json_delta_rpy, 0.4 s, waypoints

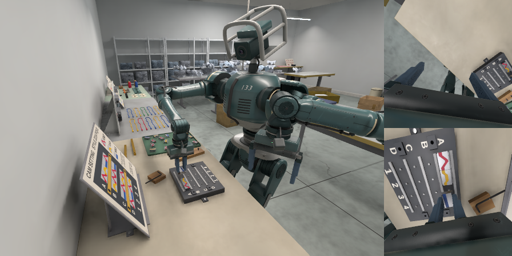R 410 -19 71, 0 0 -100, 99 -11 0, 21. L 297 350 232, 0 0 -100, 39 -92 0, 110. Base. Camera 752 634 574, -49 -79 -38, -85 53 0

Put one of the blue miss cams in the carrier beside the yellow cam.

{"right": {"position": {"x": 5.2, "y": 8.1, "z": -8.8}, "rotation": {"roll": 0.0, "pitch": 0.0, "yaw": -4.1}, "grip": 0.11}, "left": {"position": {"x": -0.1, "y": -0.4, "z": 0.3}}, "base": {"forward": -0.2, "left": 0.0, "turn_left": 0.0}}
